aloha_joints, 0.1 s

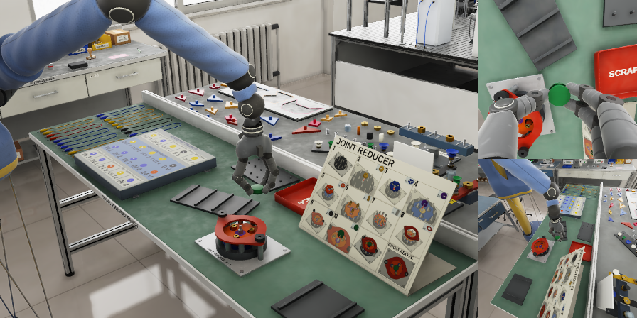R joints 23 120 -66 101 -46 20 134, 283 -940 118, 1 -1 -100, 67 -74 1, 24, tips 0 -24 175, 15 24 177, -15 22 177. Torso joints 692. Base. Camera -1156 -1423 905, 85 32 -41, 32 -94 -6
[0.399, 2.101, -1.155, 1.756, -0.799, 0.344, 2.334, 0.16, 0.000, -0.024, 0.175, 0.015, 0.024, 0.177, -0.015, 0.022, 0.177, 0.692, 0.000, 0.000, 0.000]

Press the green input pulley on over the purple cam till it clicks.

[0.460, 2.162, -1.251, 1.794, -0.772, 0.353, 2.402, 0.06, 0.000, 0.007, 0.161, 0.015, -0.001, 0.167, -0.015, -0.003, 0.167, 0.692, 0.000, 0.000, 0.001]
